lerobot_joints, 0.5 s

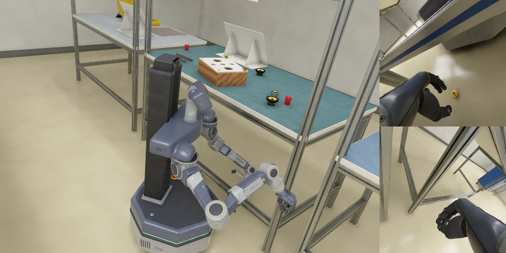R joints 41 85 -67 92 60 -85 40, 571 -170 526, 0 0 -100, 100 10 0, 0, tips 15 43 124, 24 50 125, 6 51 125, -10 41 60, -21 41 55. L joints 73 44 -99 50 94 -72 -121, 356 329 75, 0 0 -100, 9 100 0, 38, tips 15 -20 125, 24 -73 126, 6 -73 125, -10 -40 66, -22 -39 59. Torso joints 28. Base. Camera 372 -1350 1502, -21 85 -48, 95 30 10
{"right_j1.pos": 40.7, "right_j2.pos": 85.0, "right_j3.pos": -67.0, "right_j4.pos": 92.2, "right_j5.pos": 60.5, "right_j6.pos": -85.1, "right_j7.pos": 40.0, "right_grip.pos": 0, "right_thumb_x.pos": 15.1, "right_thumb_y.pos": 42.6, "right_thumb_z.pos": 123.7, "right_index_x.pos": 24.4, "right_index_y.pos": 50.5, "right_index_z.pos": 125.0, "right_middle_x.pos": 6.3, "right_middle_y.pos": 51.3, "right_middle_z.pos": 125.0, "right_ring_x.pos": -9.7, "right_ring_y.pos": 41.1, "right_ring_z.pos": 60.3, "right_little_x.pos": -21.4, "right_little_y.pos": 40.5, "right_little_z.pos": 54.9, "left_j1.pos": 72.8, "left_j2.pos": 44.4, "left_j3.pos": -98.9, "left_j4.pos": 49.9, "left_j5.pos": 93.5, "left_j6.pos": -71.9, "left_j7.pos": -120.9, "left_grip.pos": 40, "left_thumb_x.pos": 15.2, "left_thumb_y.pos": -20.0, "left_thumb_z.pos": 124.8, "left_index_x.pos": 23.6, "left_index_y.pos": -73.3, "left_index_z.pos": 125.8, "left_middle_x.pos": 6.3, "left_middle_y.pos": -73.1, "left_middle_z.pos": 125.4, "left_ring_x.pos": -9.8, "left_ring_y.pos": -40.3, "left_ring_z.pos": 65.7, "left_little_x.pos": -21.6, "left_little_y.pos": -39.3, "left_little_z.pos": 59.4, "t1.pos": 28.2, "forward.pos": 0.0, "left.pos": 0.0, "turn_left.pos": 0.0}

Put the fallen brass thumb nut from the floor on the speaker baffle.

{"right_j1.pos": 40.6, "right_j2.pos": 85.1, "right_j3.pos": -66.9, "right_j4.pos": 92.2, "right_j5.pos": 60.5, "right_j6.pos": -85.1, "right_j7.pos": 40.0, "right_grip.pos": 0, "right_thumb_x.pos": 15.7, "right_thumb_y.pos": 45.7, "right_thumb_z.pos": 122.7, "right_index_x.pos": 23.7, "right_index_y.pos": 48.5, "right_index_z.pos": 124.3, "right_middle_x.pos": 6.1, "right_middle_y.pos": 49.5, "right_middle_z.pos": 124.2, "right_ring_x.pos": -9.7, "right_ring_y.pos": 41.1, "right_ring_z.pos": 60.3, "right_little_x.pos": -21.4, "right_little_y.pos": 40.5, "right_little_z.pos": 54.9, "left_j1.pos": 72.2, "left_j2.pos": 42.3, "left_j3.pos": -99.5, "left_j4.pos": 48.0, "left_j5.pos": 93.0, "left_j6.pos": -69.8, "left_j7.pos": -122.2, "left_grip.pos": 39, "left_thumb_x.pos": 15.3, "left_thumb_y.pos": -20.4, "left_thumb_z.pos": 124.9, "left_index_x.pos": 23.9, "left_index_y.pos": -74.2, "left_index_z.pos": 126.0, "left_middle_x.pos": 6.1, "left_middle_y.pos": -72.6, "left_middle_z.pos": 126.0, "left_ring_x.pos": -9.9, "left_ring_y.pos": -41.0, "left_ring_z.pos": 65.0, "left_little_x.pos": -21.3, "left_little_y.pos": -39.3, "left_little_z.pos": 59.4, "t1.pos": 28.0, "forward.pos": 0.0, "left.pos": 0.0, "turn_left.pos": 0.0}
